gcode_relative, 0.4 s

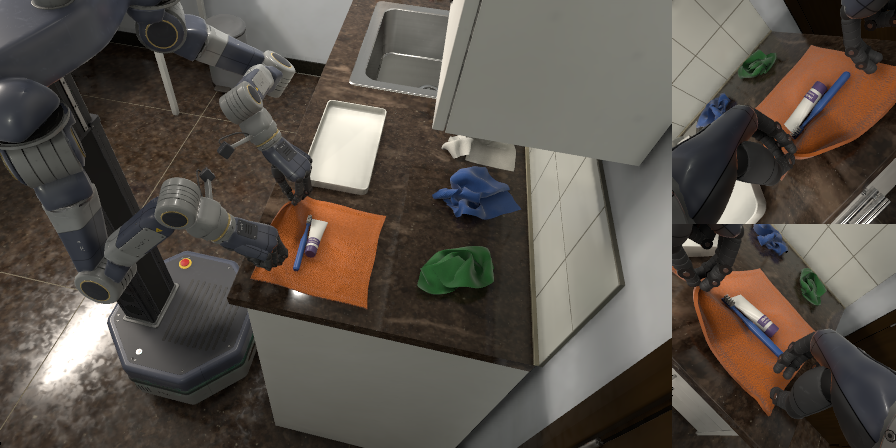R 420 -160 957, 7 2 -100, 96 29 7, 17, tips 15 31 124, 24 63 126, 6 63 125, -10 40 66, -22 39 60. L 429 18 960, 7 -2 -100, -96 28 -7, 0, tips 17 -44 122, 24 -55 125, 5 -52 124, -11 -43 56, -22 -41 51. Base. Camera 658 -655 1761, -11 61 -79, 97 23 3

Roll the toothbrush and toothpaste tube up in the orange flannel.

T1 G91 G1 X-5.1 Y1.0 Z-4.7 A0.0 B0.1 C-0.7 S25.5
T1 M100 (thumb) 0.4 -3.1 -0.1
T1 M100 (index) 0.1 5.0 0.1
T1 M100 (middle) -0.3 3.2 0.1
